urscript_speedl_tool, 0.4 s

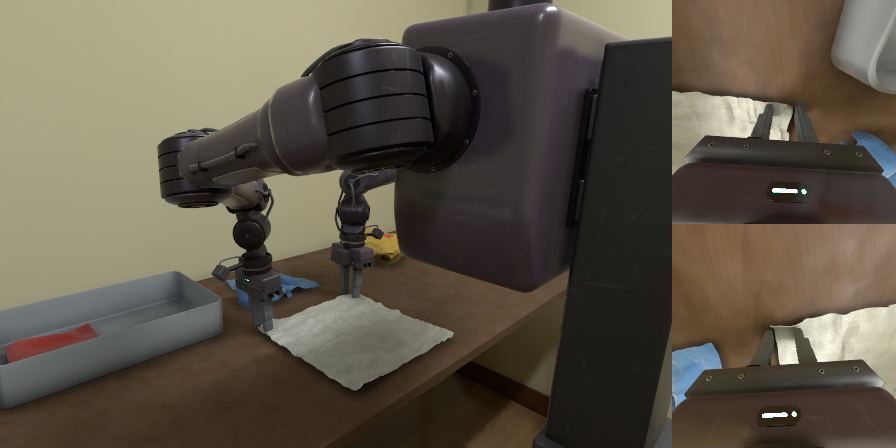R 45 448 1060, -2 100 -8, 68 -5 -73, 30. L -152 446 875, 8 100 1, -68 4 73, 31. Base. Camera 1271, 0 25 97, 100 -2 0

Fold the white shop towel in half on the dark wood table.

speedl(in_tool([0.003, 0.000, 0.019, 0.00, 0.00, 0.00]), a=5) # right
rq_move(186) # right
speedl(in_tool([0.000, 0.001, 0.017, 0.00, 0.00, 0.00]), a=5) # left
rq_move(184) # left
set_base([0.000, 0.000, 0.000])
